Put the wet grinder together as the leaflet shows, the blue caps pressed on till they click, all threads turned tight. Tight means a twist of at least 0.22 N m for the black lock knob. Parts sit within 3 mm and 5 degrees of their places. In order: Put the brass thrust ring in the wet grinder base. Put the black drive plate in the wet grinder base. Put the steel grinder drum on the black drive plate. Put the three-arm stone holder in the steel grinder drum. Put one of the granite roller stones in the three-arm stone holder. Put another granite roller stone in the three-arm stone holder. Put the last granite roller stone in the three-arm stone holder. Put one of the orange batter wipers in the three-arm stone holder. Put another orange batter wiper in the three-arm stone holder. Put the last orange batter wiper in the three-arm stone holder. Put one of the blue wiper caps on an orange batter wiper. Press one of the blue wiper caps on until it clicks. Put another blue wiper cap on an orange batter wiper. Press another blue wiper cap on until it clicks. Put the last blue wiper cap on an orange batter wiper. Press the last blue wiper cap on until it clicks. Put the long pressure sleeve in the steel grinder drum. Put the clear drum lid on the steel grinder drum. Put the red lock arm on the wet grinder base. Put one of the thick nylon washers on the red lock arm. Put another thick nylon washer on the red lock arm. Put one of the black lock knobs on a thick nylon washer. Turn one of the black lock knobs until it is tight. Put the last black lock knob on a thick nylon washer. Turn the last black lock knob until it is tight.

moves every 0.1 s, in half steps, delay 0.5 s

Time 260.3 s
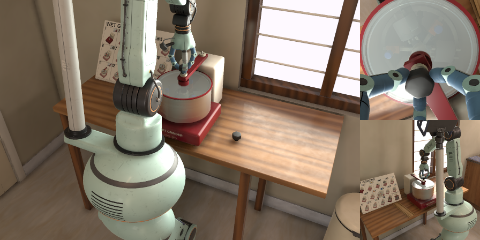C538 R500674562500600500499500600029t500477646i519511646m481511645e473559497

R498496499500612500500
R498496499500612500500
R498498499500614500500
R498496499500612500500
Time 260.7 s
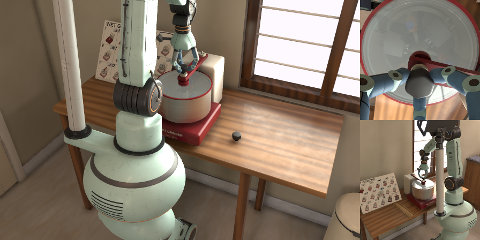C538 R500674562500600500575500566029t500477646i519511646m480511645e473559497

R499496502500610500500
R499498502500610500500
R499496502501612498500
R499496502501614498500t500514494i481489490m518489490
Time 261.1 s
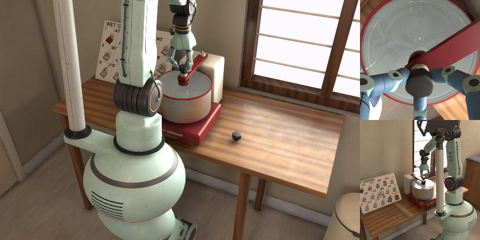C538 R500674562500600500599500487029t500477645i519511646m481511645e473559497

R500496500500612500500t500505498i493496497m507496497
R500496500500604500500t500499500i501500500m499500500
R499498502500564500500t500497500i502502500m497501500
Rt500496500i503502500m497502500
